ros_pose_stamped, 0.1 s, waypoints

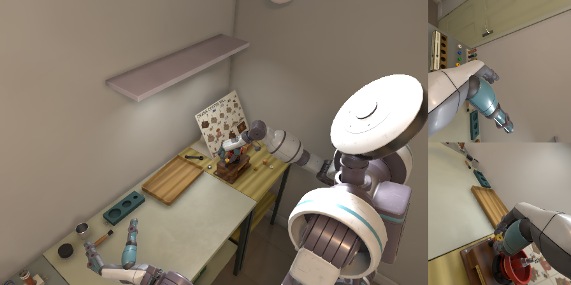R 664 -242 933, 15 -1 -99, 78 62 11, 13, tips 22 41 153, 34 74 155, 9 73 154. L 540 543 1252, 88 -47 11, -47 -80 36, 119, tips 21 14 152, 30 -130 154, 6 -130 154. Base. Camera 38 754 2001, 46 -63 -63, -79 -62 4
right_pose: {position: {x: 0.6638, y: -0.2419, z: 0.9333}, orientation: {x: 0.434, y: 0.898, z: 0.029, w: 0.067}}
right_gripper: {position: 0.0127}
right_thumb: {thumb_x: 0.0219, thumb_y: 0.0408, thumb_z: 0.1530}
right_index: {index_x: 0.0340, index_y: 0.0743, index_z: 0.1548}
right_middle: {middle_x: 0.0088, middle_y: 0.0735, middle_z: 0.1540}
left_pose: {position: {x: 0.5401, y: 0.5426, z: 1.2515}, orientation: {x: 0.666, y: -0.041, z: 0.677, w: 0.310}}
left_gripper: {position: 0.1190}
left_thumb: {thumb_x: 0.0214, thumb_y: 0.0135, thumb_z: 0.1519}
left_index: {index_x: 0.0299, index_y: -0.1296, index_z: 0.1536}
left_middle: {middle_x: 0.0058, middle_y: -0.1301, middle_z: 0.1545}
base: {forward: 0.0000, left: 0.0000, turn_left: 0.000}

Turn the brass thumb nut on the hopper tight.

right_pose: {position: {x: 0.6644, y: -0.2416, z: 0.9339}, orientation: {x: 0.517, y: 0.853, z: 0.024, w: 0.068}}
right_gripper: {position: 0.0014}
right_thumb: {thumb_x: 0.0248, thumb_y: 0.0690, thumb_z: 0.1429}
right_index: {index_x: 0.0311, index_y: 0.0593, index_z: 0.1497}
right_middle: {middle_x: 0.0077, middle_y: 0.0620, middle_z: 0.1490}
left_pose: {position: {x: 0.5404, y: 0.5426, z: 1.2521}, orientation: {x: 0.667, y: -0.041, z: 0.677, w: 0.309}}
base: {forward: 0.0001, left: -0.0002, turn_left: -0.001}
